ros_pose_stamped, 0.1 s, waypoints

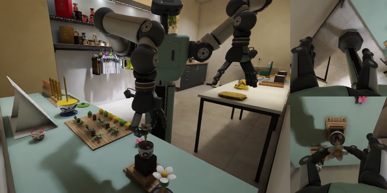R 616 -55 166, -7 3 -100, -82 57 7, 15, tips 0 -20 129, 23 78 145, 0 13 131, -23 78 145. L 401 297 305, 0 0 -100, 0 -100 0, 126, tips 0 76 145, 23 -74 147, 0 -74 147, -23 -74 147. Base. Camera 1053 -27 412, -96 -7 -27, -8 100 2
right_pose: {position: {x: 0.6161, y: -0.0553, z: 0.1657}, orientation: {x: 0.462, y: -0.886, z: -0.030, w: 0.022}}
right_gripper: {position: 0.0149}
right_thumb: {thumb_x: 0.0000, thumb_y: -0.0198, thumb_z: 0.1290}
right_index: {index_x: 0.0230, index_y: 0.0777, index_z: 0.1447}
right_middle: {middle_x: 0.0000, middle_y: 0.0129, middle_z: 0.1308}
right_ring: {ring_x: -0.0230, ring_y: 0.0778, ring_z: 0.1448}
left_pose: {position: {x: 0.4007, y: 0.2973, z: 0.3053}, orientation: {x: 1.000, y: 0.000, z: -0.001, w: 0.001}}
left_gripper: {position: 0.1261}
left_thumb: {thumb_x: 0.0000, thumb_y: 0.0757, thumb_z: 0.1449}
left_index: {index_x: 0.0230, index_y: -0.0741, index_z: 0.1465}
left_middle: {middle_x: 0.0000, middle_y: -0.0741, middle_z: 0.1465}
left_ring: {ring_x: -0.0230, ring_y: -0.0741, ring_z: 0.1465}
base: {forward: 0.0000, left: 0.0000, turn_left: 0.000}

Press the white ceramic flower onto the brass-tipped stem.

right_pose: {position: {x: 0.6165, y: -0.0551, z: 0.1654}, orientation: {x: 0.462, y: -0.886, z: -0.029, w: 0.021}}
right_gripper: {position: 0.0000}
right_thumb: {thumb_x: 0.0000, thumb_y: 0.0018, thumb_z: 0.1147}
right_index: {index_x: 0.0230, index_y: 0.0786, index_z: 0.1446}
right_middle: {middle_x: 0.0000, middle_y: -0.0194, middle_z: 0.1030}
right_ring: {ring_x: -0.0230, ring_y: 0.0781, ring_z: 0.1447}
left_pose: {position: {x: 0.4008, y: 0.2966, z: 0.3052}, orientation: {x: 1.000, y: 0.000, z: 0.000, w: 0.001}}
base: {forward: 0.0001, left: -0.0005, turn_left: 0.000}
